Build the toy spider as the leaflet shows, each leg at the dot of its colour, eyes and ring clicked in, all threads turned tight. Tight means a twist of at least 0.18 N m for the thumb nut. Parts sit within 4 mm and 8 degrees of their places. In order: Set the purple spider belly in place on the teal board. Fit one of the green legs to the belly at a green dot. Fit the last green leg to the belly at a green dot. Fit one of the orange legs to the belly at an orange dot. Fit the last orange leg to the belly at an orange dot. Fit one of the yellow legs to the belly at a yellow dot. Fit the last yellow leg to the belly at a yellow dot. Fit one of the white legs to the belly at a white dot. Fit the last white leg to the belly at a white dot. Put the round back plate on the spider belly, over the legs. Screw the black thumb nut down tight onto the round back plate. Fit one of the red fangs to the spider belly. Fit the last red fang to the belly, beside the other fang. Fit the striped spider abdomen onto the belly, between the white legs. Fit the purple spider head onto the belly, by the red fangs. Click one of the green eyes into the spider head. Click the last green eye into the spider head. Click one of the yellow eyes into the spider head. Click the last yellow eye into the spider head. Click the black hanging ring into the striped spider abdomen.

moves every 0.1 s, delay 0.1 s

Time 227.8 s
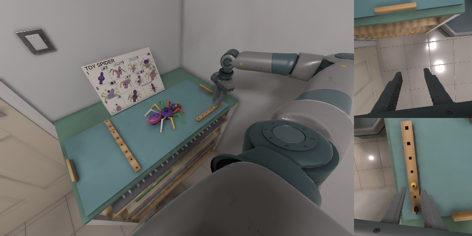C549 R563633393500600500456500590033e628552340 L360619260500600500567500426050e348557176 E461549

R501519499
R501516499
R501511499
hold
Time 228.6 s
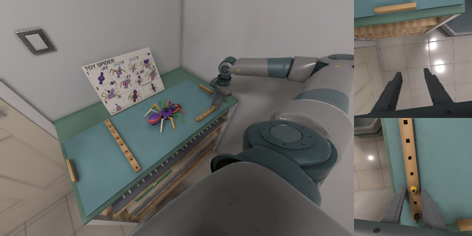C549 R563641393500600500456500590033e627553341 L360619260500600500567500426050e348557176 E461549

hold
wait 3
R500488499
R499476499
R495461499500498500500
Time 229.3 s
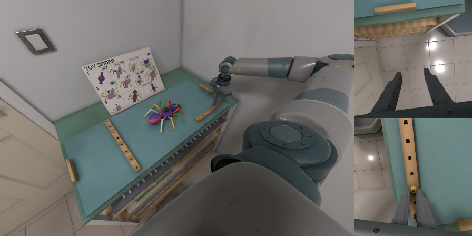C549 R563640393500600500456500590013e627553341 L360619260500600500567500426050e348557176 E461549

R487454499500494500500
R472460500500486500500
R456472500500479500500
R441485501500472500500e464510537
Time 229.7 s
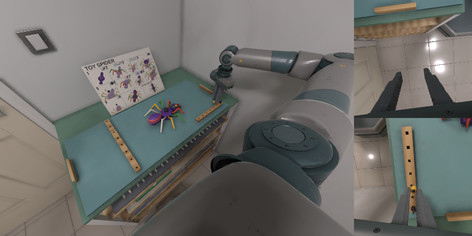C549 R559627393500600500451500587013e627552342 L360619260500600500567500426050e348557176 E461549

R432493501500468500500e455510542
R427497502500465500500e448509544
R426499501500464500500
R425499501501464500500
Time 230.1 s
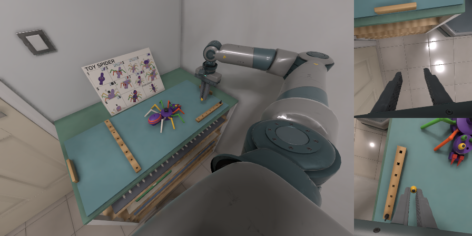C549 R538624394500600500424500565013e614556354 L360619260500600500567500426050e348557176 E461549

R426498501501465501500
R430499501501467500500
R436501501500470500500
R448509501500475500500
